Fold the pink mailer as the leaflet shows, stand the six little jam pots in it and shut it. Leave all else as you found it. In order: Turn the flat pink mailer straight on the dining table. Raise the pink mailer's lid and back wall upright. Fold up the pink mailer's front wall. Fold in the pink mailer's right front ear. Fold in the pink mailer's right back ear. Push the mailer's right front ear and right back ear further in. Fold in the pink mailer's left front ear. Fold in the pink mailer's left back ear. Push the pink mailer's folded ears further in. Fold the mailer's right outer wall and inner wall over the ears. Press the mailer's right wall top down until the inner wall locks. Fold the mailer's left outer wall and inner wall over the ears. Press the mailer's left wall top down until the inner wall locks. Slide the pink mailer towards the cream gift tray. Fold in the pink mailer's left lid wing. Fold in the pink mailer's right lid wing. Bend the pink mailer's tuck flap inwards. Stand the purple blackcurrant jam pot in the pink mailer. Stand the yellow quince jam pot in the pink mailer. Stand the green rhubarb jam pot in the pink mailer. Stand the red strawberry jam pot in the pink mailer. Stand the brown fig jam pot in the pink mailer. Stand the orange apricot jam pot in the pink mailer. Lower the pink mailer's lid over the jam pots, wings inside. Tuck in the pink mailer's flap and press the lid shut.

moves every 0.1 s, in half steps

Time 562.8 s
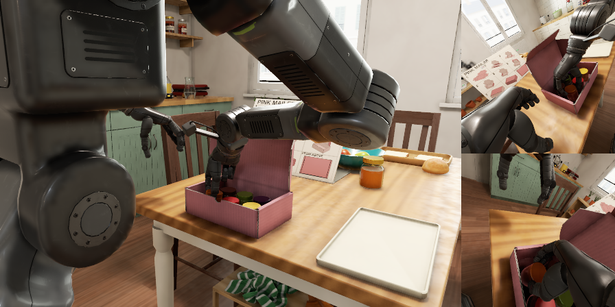C513 R490574456486599497484501599036t515521624i524571625m506574625r490542556l479541551e547511371 L455550477520597485407514465076t515499624i521408625m504408625r487407622l472406607e349492458

R501518498
hold
hold
hold
Rt500506499i500498500m500496499 Lt500493500i500506500m500505500r500504500l500505502
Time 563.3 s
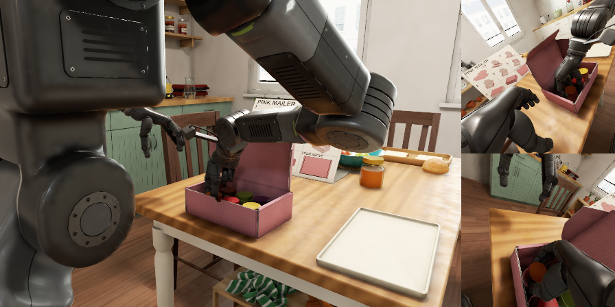C513 R489575457486599497484500599036t515521624i524571625m506574625r490542556l479541551e546512371 L455550477520597485407514465076t515498624i521408625m504408625r487407622l472406608e349492458

Rt499500500i500499500m500499500
Rt500499500i500501500m500501500 Lt500494500i500506500m500505500r500504500l500505501
Rt500499500i500502500m500502500 Li500501500m500501500r500505500l500503500
Rt500499500i500503500m500502500 Lt500491500i500505500m500502500l500502500
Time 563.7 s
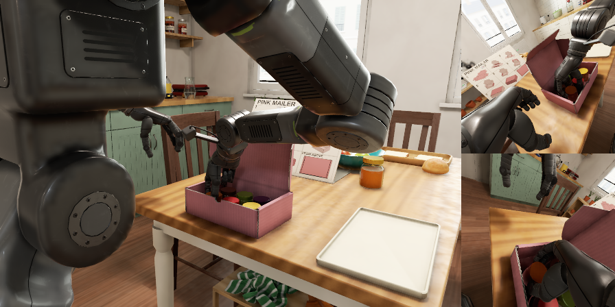C513 R490576456486599497484501599040t515519624i524573625m506576625r490542556l479541551e546512371 L455550477520597485407514465063t516491624i521414625m504413625r488413622l472413609e349492458

Rt500498500i500503500m500503500 Lt499499500i500501500m500502500r500501500
Rt500493500i500507500m500506500r500500503l500500502 Lr500501500
Ri500507500r500499504l500499503
Rr500497504l500498506 Lt500502500m500501500
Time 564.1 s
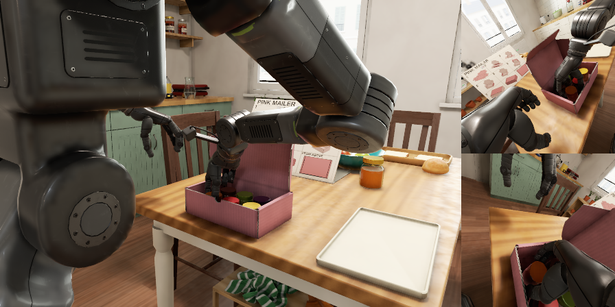C513 R490576456486599497484501599053t515513624i524580625m506582625r490541559l478541553e546513371 L455550477520597485407514465060t515490624i521415625m504415625r488415622l472413609e349492458

Rr500499505
Rr500500504l500500503
Ri499501501r500501503l500500502
R501486498r500500502
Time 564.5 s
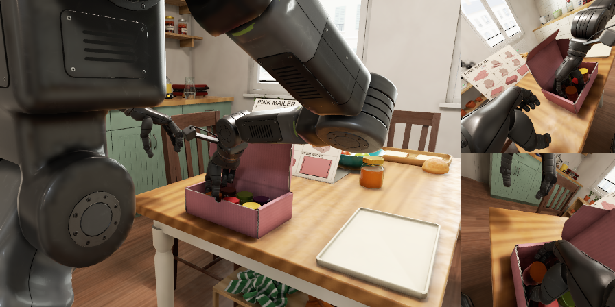C513 R490576456486599497484501599055t515512624i524582625m506582625r490541564l478540558e546513371 L455550477520597485407514465060t515491624i521415625m504415625r488415622l472413609e349492458

R499466496r500500502e512484503
R502444494l501500501e518474503
R507432492500502500500r500500501e523468500
R524432476501504502500e535468479
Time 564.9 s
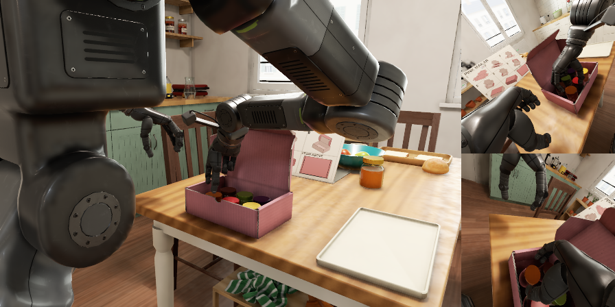C513 R490565456486599498485500599055t515512624i523582626m506582625r490541566l479539559e549509371 L455550477520597485407514465060t515491624i521415625m504415625r488415622l472413609e349492458

R548444450500508506500
R568458424499512510500 L508498502494500498500
R578466412499514512500 L521496513480502496500
R582474413499516518500 L531496522468502495500
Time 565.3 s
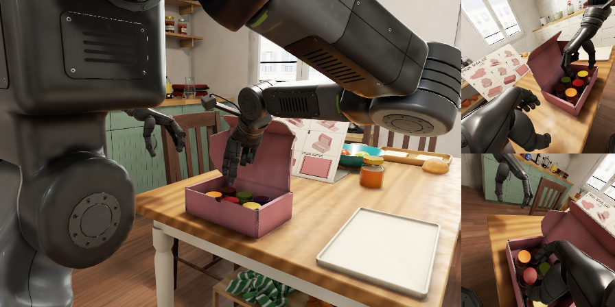C513 R503557442480598499493499600055t515512624i523582626m506582625r490541566l479539559e559504356 L457550478521595477407512465060t515491624i521415625m504415625r488415622l472413609e350494458

R586480421498516527500 L534496525462502493500
R586486427498514535500e536460383 L534496527462502493500
R582488434499514537500e527458393 L534498525463502491500
R580492440501514540500 L536498525463502491500
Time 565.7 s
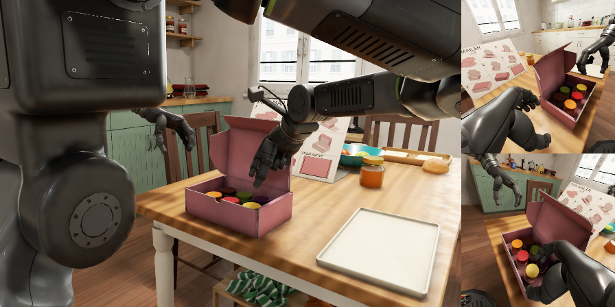C513 R518554428459591502503500600055t515512624i523582626m506582625r490541566l479539559e566497334 L464550483525585454407508464060t515491624i521415625m504415625r488415622l472413609e360502461

R579492444501516540500 L535498523462502493500
R581490457501514540500 L534496525462502493500
R581490478501512540500 L534498525464502494500
R583486510505510541500 L534500525464502494500e570522516
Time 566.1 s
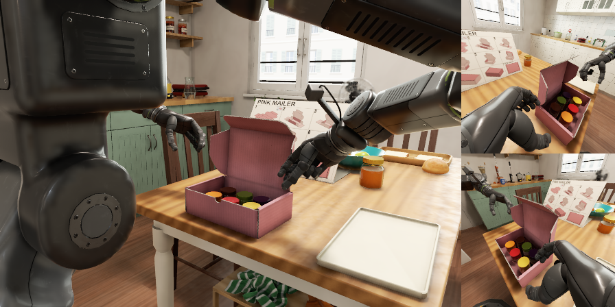C513 R533552422437577507512501599055t515512624i523582626m506582625r490541566l479539559e567494320 L471549487528570434407503464060t515491624i521415625m504415625r488415622l472413609e372509464

R579482536507506542500 L533500522464502494500
R571482548505504539500 L526500518473502494500
R559486547505504533500 L514500508485500495500
R537488532502504521500 L503498503496500499500
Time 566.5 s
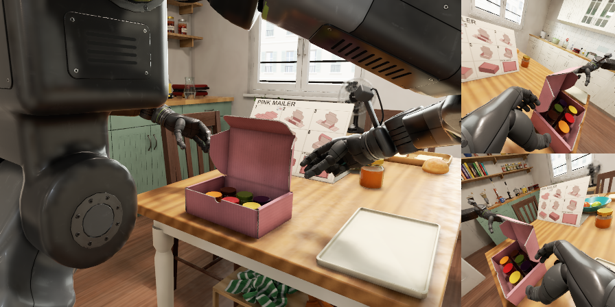C513 R546549430421560512515500599055t515512624i523582626m506582625r490541566l479539559e564502326 L476549489529557423407500464060t515491624i521415625m504415625r488415622l472413609e383512466

R517492513501502511500
hold
hold
hold
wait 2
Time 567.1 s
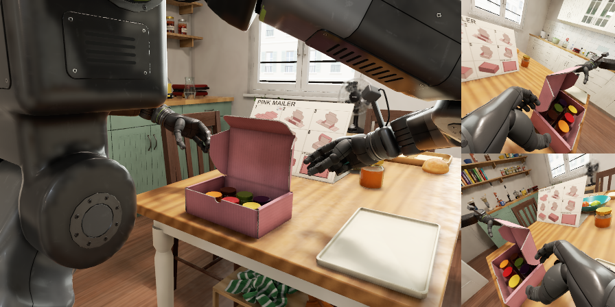C513 R547549431419557512516501599055t515512624i523582626m506582625r490541566l479539559e564503328 L476549489529558423406500465060t515491624i521415625m504415625r488415622l472413609e383512466

L497496497
hold
hold
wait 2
Rt500497500i500504500m500501500r500499501
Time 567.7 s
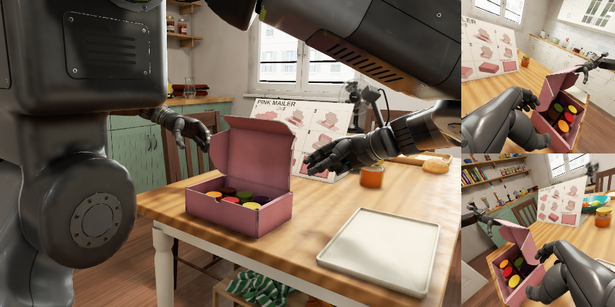C513 R547549431419557512516501599055t515512624i523582626m506582625r490541566l479539559e564503328 L475548489529558424406500465060t515491624i521415625m504415625r488415622l472413609e383512466

Rt500490501i500511501m500507501r500497512l501498506
Rt500482500i498517500m499516501r498508537l500500526
Rt500480499i498516499m498520500r496546553l497523545
Ri498510498m498516499r496561540l492558537
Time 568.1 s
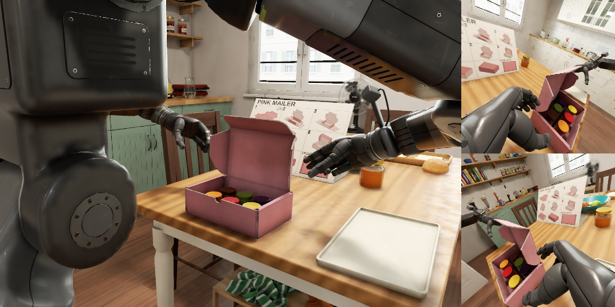C513 R547549431419557512516501599090t515494624i522600626m505598626r488551608l479541590e564503329 L475548489529558423406500465060t515491624i521415625m504415625r488415622l472413609e383512466

Ri499506498r499549515l493556516
Rr501522500l497536497
Rt500499500r501512498l499516494
hold
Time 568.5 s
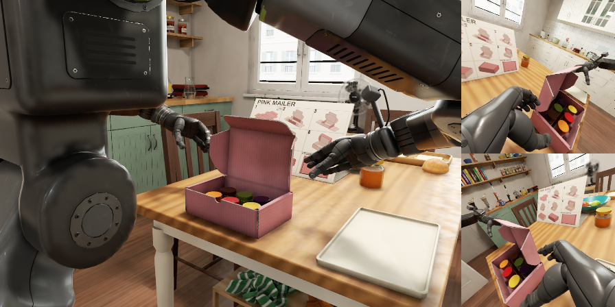C513 R547549431419557512516501599096t515488623i521602626m504606625r487602623l472600604e564503329 L475548489529558423406500465060t515491624i521415625m504415625r488415622l472413609e383512466

Rl500504498
Rt500503501i501500500m500497500r500498499l500500501 Lt500497500i500503500m500503500r500502500l500502500
Rt500508501i500494500m500492500r500492500l500495503 Lt500494500i500505500m500505500r500505500l500505500
Rt500511501i500491500m500488500r500488500l500492504 Li500505500m500505500
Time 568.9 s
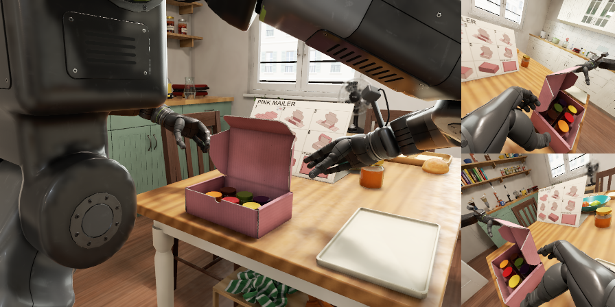C513 R547549431419557512516501599095t515491624i521599626m504602625r487602622l472602604e564503328 L475548489529558423406500465055t515488624i521418625m504418625r488417622l473416609e383512466

Rt500512500i500492499m500488500r500488500l501490504 Lt500495500i500505500m500505500r500505500l500504500
Rt500512500i500491499m500488500r500489500l501491504 Lt500496500i500503500m500502500
Rt500513500i500490500m500488500r500488500l500492502 Lt501484498i500508499m500504499l500502500
Rt500514500i500488500m500488500r500488500l500491501 Lt500498500i500502500m500501500
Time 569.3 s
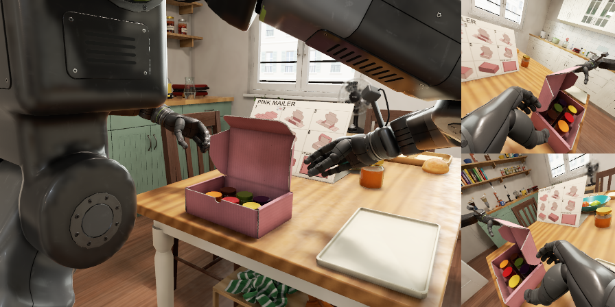C513 R547549431419557512516501599064t515507624i521586625m504586625r487586622l473590609e564503328 L475548489529558423406500465041t515479624i520424625m504423625r488422622l473420609e383512466

Rt500505500i500498500m500499500r500495500 Lt500504500i501499500
Rt501516498i500492499m500497499r500496500l500494500
Rt500502500i500496500m500496500r500497500
Rt500507500i500495500m500496500l500497500
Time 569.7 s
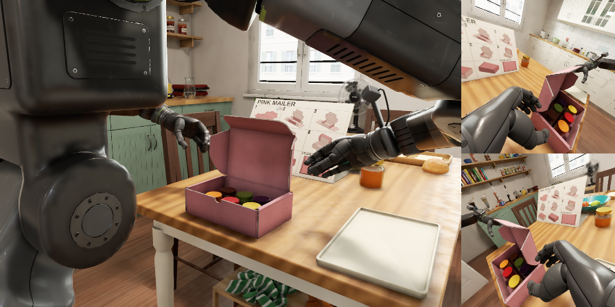C513 R547549431419557512516501599042t516521624i521576625m504580625r487579622l472581609e564503328 L475548489529558423406500465045t515483624i521424625m504423625r488422622l473421609e383512466

Rt501518496i500488498m500492499
R499496502t500497500i500501500m500499500 L502496501
R503492520 L519492508
R507488542t499487502 L539488516
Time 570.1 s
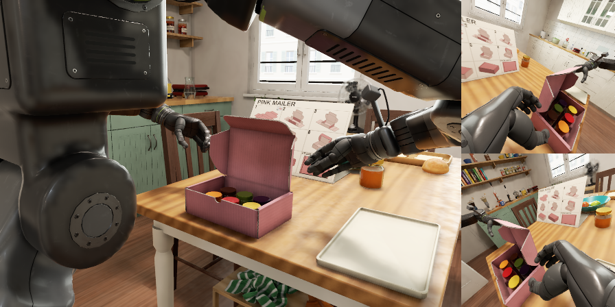C513 R547548432419557513516501599039t515522624i521575625m504576625r487577622l472580609e564503330 L476548490529558424406500465045t515483624i521423625m504423625r488422622l473421609e384512466

R510486557 L556484523
R509486561500502500500 L562484522500502500500
R495486559e496496555 L562488510
R481490551e495496546 L557490492
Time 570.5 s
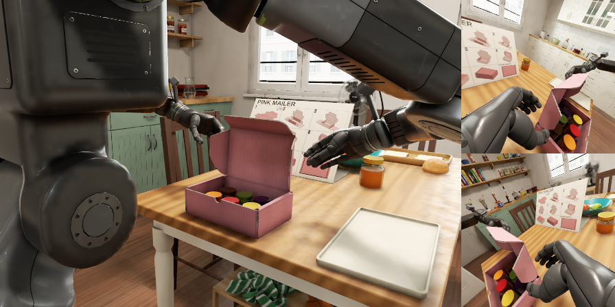C513 R549546444419557513516501599045t515517624i521577625m504577625r487577622l472580609e563504341 L488546494528557423406500466045t515483624i521423625m504423625r488422622l473421609e397511469

R467494542e494498536 L549494477
R461496534 L541496468
R460498524 L531500465
R464500515502500499500 L522500467
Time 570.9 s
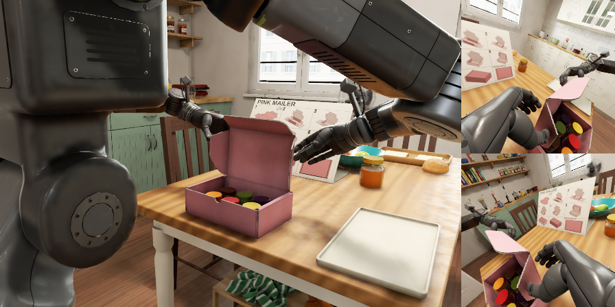C513 R542546451419557513516501599045t515517624i521577625m504577625r487577622l472580609e562504346 L496545489528557423406500466045t515483624i521423625m504423625r488422622l473421609e401512468

R467502507505500497500 L513500469503500497500t500500501
R466504501506500493500 L507500469506500493500
R469504487514500489500 L493504467514500489500
R470504475520500483500 L481506465520500483500t500499500e446516484
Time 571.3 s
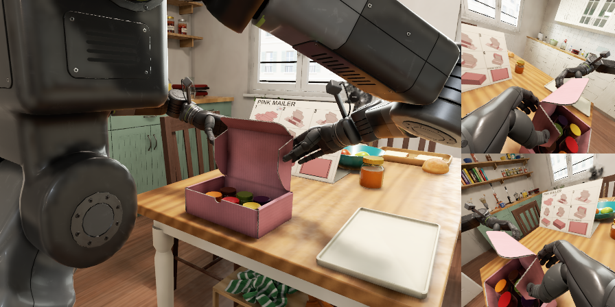C513 R536546452421560515516496599046t515516624i521577625m504577625r487577622l472580609e562505345 L498546483530560426406505466046t515484625i521423625m504423625r488422622l473421609e398515467

R472504467525500480500 L475506465525500480500
R474502469525500480500t501501500 L474504467525500480500t500499500
R481502478516500488500 L483502478517500486500
L493500490t501499500
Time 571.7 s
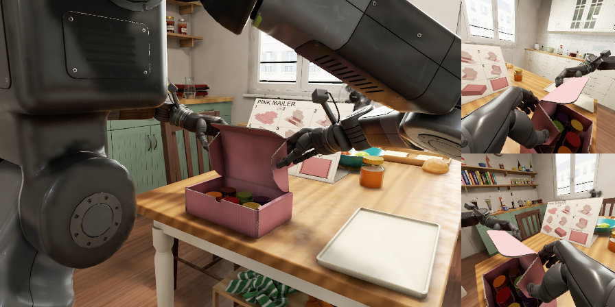C513 R532548447429566525515480597046t514517624i521577625m504577625r487577622l472580609e561508336 L494547478538566435408521468045t514483625i521423625m504423625r488422622l473421609e387517463

Li499500501
Ri500499500
hold
Li500501500
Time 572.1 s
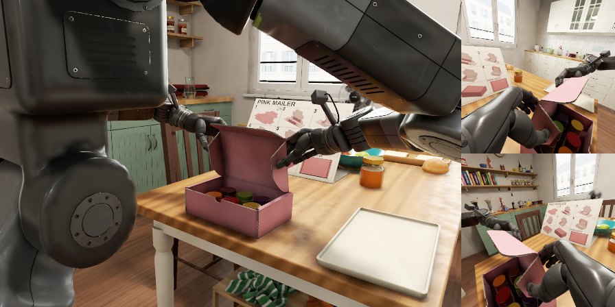C513 R532548447429566525515479597046t515517624i521577625m504577625r487577622l472580609e561508335 L494548478538566435408522468045t515483625i521423626m504423625r488422622l473421609e387518463

R494502492506500495500i501498500 L495502490506498495500
R485510481517500486500 L487510480516500488500
R477516472525500478500 L479518471525500480500
R474520469530500477500e481530453 L475520470528500477500t500499499i501500499
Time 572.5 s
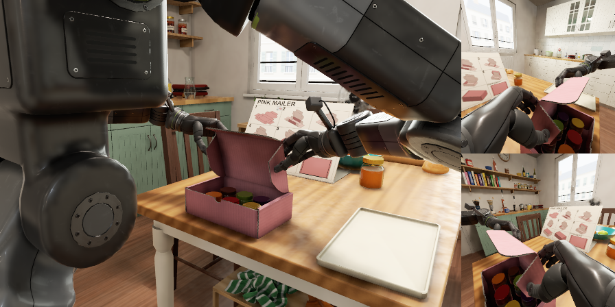C513 R530549445434569531513470594045t515517624i522577625m504577625r487577622l472580609e560510331 L492549475543569441410530470045t515483625i521423626m504423625r488422622l473421609e383520460

R475524472530500477500 L477522470528500475500
R476526474528500477500i499498500 L481524473528500477500
R482526476525500478500i499498500 L482524476525500478500i500502500
R486524477522500481500 L482522482522500481500
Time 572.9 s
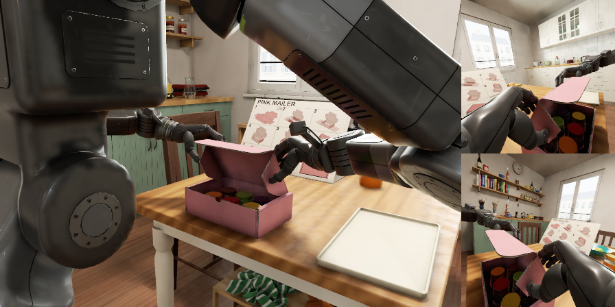C513 R526554440445571544507451587045t515517624i521578626m504577625r487577622l472580609e555517323 L489554471554571454416549477045t515483624i522422625m504423625r488422622l473421609e376526452

R493518481516500488500 L482516491517500486500t500500501
R502510486508500494500 L485508502
R507502492 L488500505i499502500
Ri500496499
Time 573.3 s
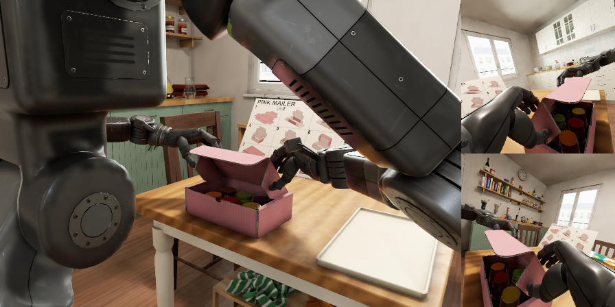C513 R526556438449571549504445583046t515517624i521578626m504577625r487577622l472580609e550522319 L486556471558570459419556481045t515483625i521423625m504423625r488422622l473421609e374528447

L498500501
R501500498 Li500502500
hold
hold
Re488514497
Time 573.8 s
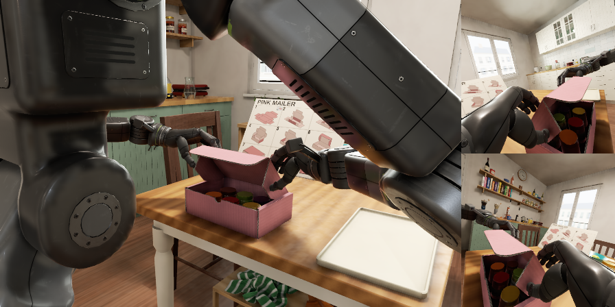C513 R526556438449571549504445583045t515517624i521577625m504577625r487577622l472580609e550522319 L486556471558570459419556481045t515483625i521423625m504423625r488422622l473421609e374528447

Re474528497
Re462538495 Li500502500
R498498499i500496500e457540498
Re452542500 Li500502500
